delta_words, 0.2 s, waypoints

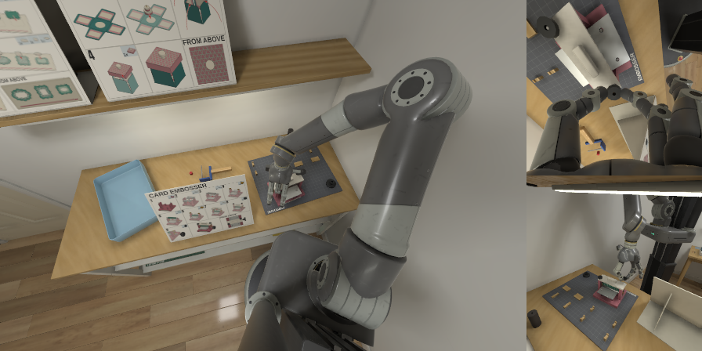R 73 812 407, -1 100 0, -16 0 -99, 21, tips 0 -23 175, 30 95 176, 0 21 178, -30 95 177. Base. Head 20 61. Camera 979, 0 87 49, 100 0 0

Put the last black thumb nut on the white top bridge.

R left 3 down 8 near 1 tipaway 0 close 14t500515494i500500500m500475490r500500500 B500500500
